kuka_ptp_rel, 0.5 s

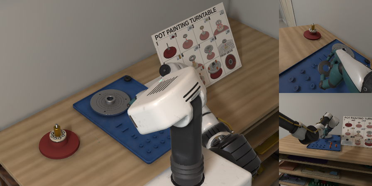R joints 43 36 72 67 -88 -23, 571 -382 802, -16 34 -93, 91 42 0, 33, tips 16 14 110, 17 79 109, 6 45 64, -10 42 58, -21 41 52. Torso joints 245. Base. Camera -365 501 1930, 58 -54 -62, -68 -73 0

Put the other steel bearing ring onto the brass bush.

PTP_REL {A1 4.53, A2 -11.02, A3 7.53, A4 -13.83, A5 -2.64, A6 13.79}
GRIP(17.3)
SET_thumb({thumb_x 1.0, thumb_y 3.2, thumb_z -1.8})
SET_index({index_x 0.3, index_y -2.9, index_z -1.9})
SET_middle({middle_x 0.0, middle_y 0.1, middle_z -1.0})
SET_ring({ring_x 0.1, ring_y 1.0, ring_z -1.1})
SET_little({little_x -0.4, little_y -0.1, little_z -0.9})
